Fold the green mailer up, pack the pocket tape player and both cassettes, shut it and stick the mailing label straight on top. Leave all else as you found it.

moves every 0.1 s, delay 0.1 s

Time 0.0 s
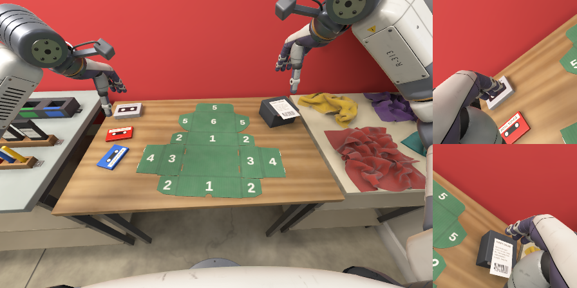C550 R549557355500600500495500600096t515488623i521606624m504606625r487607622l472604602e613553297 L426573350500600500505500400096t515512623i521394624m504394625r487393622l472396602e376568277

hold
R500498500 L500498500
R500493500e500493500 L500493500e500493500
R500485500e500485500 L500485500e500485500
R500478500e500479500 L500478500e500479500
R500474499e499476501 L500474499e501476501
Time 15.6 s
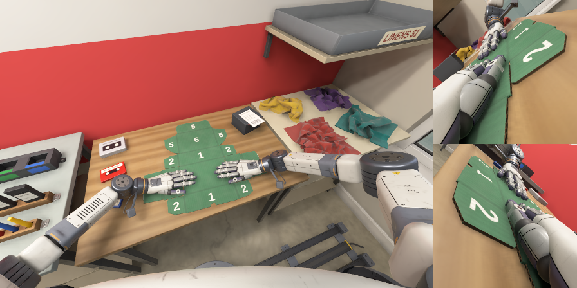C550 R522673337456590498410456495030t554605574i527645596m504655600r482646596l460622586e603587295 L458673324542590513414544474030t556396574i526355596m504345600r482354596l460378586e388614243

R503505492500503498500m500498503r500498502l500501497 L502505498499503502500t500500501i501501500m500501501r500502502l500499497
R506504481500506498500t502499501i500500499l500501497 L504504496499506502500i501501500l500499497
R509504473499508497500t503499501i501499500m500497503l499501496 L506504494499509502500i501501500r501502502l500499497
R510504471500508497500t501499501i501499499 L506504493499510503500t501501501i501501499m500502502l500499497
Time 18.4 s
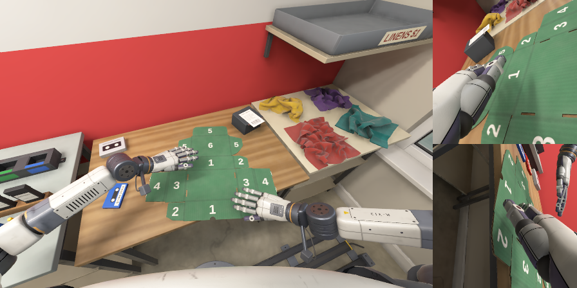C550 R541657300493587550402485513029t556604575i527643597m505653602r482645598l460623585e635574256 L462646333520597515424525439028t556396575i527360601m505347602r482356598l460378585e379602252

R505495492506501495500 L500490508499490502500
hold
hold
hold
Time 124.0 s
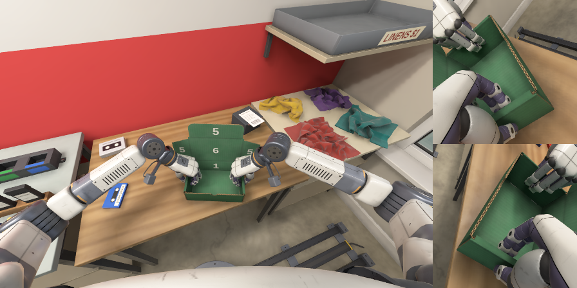C550 R526647321513599499401513507004t515539623i524557625m508558625r490543556l478541551e612597279 L474648323498600501400498504008t516466624i523443623m506443623r489452563l479459552e393606270

L495505502498498491500t503466483
L495505502498497494500
Lm500505498
Li500506498m500507497r500502499
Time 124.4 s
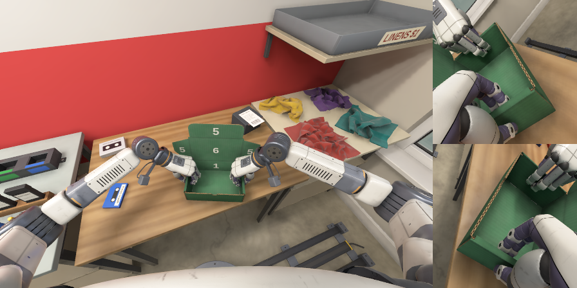C550 R526647321513599499401513507004t515539623i524557625m508558625r490543556l478541551e612597279 L474648323508600501400508505008t516465623i522441623m505442623r489452562l479458551e392606268

Lt502469485
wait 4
Lt502469484
hold
hold
L500505501498498504500t501483494i499503499m500504499r500501500
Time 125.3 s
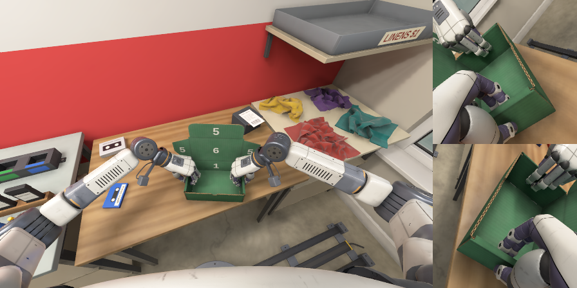C550 R526647321513599499401513507004t515539623i524557625m508558625r490543556l478541551e612597279 L473648323509600501400509504008t516464623i523441623m506441623r489453561l479458551e391606267

L501505501498498510500t501500500i500501500m500501500r500500501
R504506499 L502505501498499513500t500502500i500498500m500498500r500500501
L502505501499500513500t500504500i500496500m500496500r500499501
Rt506530485m497483491 L502504500499500513500i500497500
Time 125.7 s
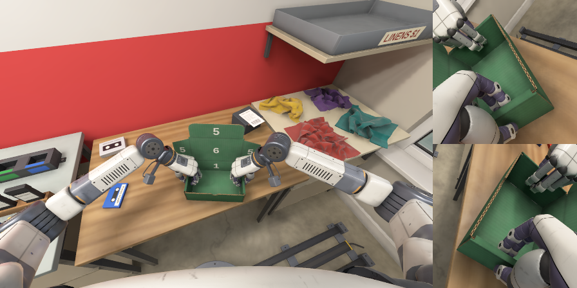C550 R526647321513599499401513507004t515539623i524557625m508558625r490543556l478541551e612597279 L474648323495600501400495503011t516466624i523439624m506439623r489453561l478458551e393605271

L503504500499499513500m500498500
Rm500485493 L503503500499499509500
Rm505489496 Li500501500m500501500
Li500504500m500502500
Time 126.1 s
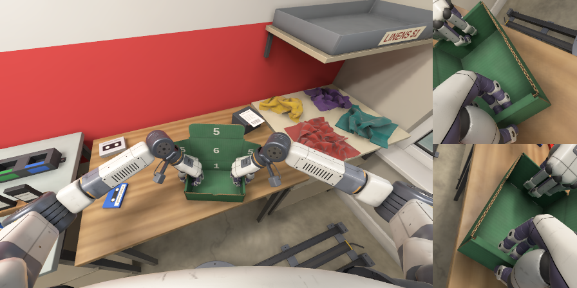C550 R526647321513599499401513507004t515538623i523557625m504558625r490543556l478541551e612597279 L474649323480598501402480502016t516468624i523437624m506437623r489452561l479458551e397604276

Rm500485492
Lr500500501
Lt499498501i500494502m500496502r501507505l500503509
Rt505530485m498484492 Li500494501
